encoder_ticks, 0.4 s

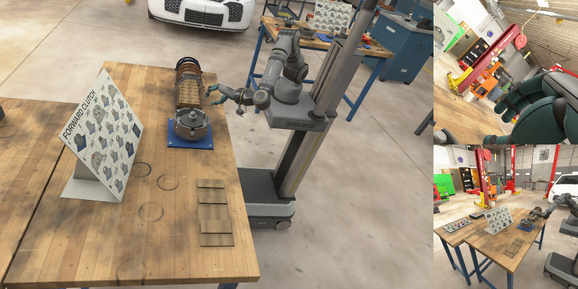R joints -37 40 21 90 -92 88 130, 508 270 1059, 56 -31 -76, 62 -46 64, 25, tips 13 21 104, 20 58 105, 6 58 106. Torso joints 589. Base. Camera 687 1273 1660, -19 -75 -63, -98 10 17
1622,2499,2292,3068,998,3048,3532,25,13,21,104,20,58,105,6,58,106,589,0,0,2048

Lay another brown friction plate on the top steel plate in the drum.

1758,2349,2276,3222,1095,2947,3658,25,13,21,104,20,58,105,6,58,106,589,0,0,2048
